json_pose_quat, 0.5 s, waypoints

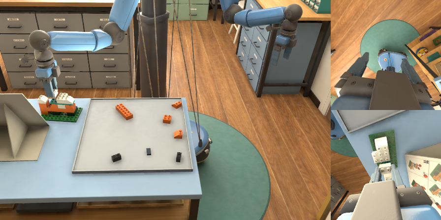R 68 -706 977, 0 0 -100, 69 -73 0, 30. L 551 217 1007, 0 0 -100, 0 -100 0, 94. Base. Camera 1158 -1093 1698, -58 55 -60, 67 74 2
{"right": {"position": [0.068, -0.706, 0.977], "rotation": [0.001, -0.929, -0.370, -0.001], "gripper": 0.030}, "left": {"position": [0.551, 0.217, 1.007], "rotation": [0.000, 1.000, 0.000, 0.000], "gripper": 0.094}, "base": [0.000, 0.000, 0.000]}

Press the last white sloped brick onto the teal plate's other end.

{"right": {"position": [0.069, -0.705, 0.962], "gripper": 0.000}}
